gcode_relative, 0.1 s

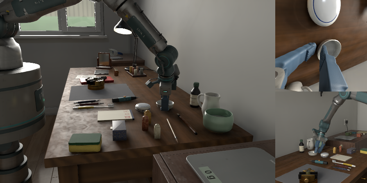R 705 -95 24, 13 34 -93, 32 87 37, 17. Camera 361 -1026 373, 22 94 -28, 97 -22 1

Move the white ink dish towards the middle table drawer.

G91 G1 X0.2 Y0.6 Z-1.8
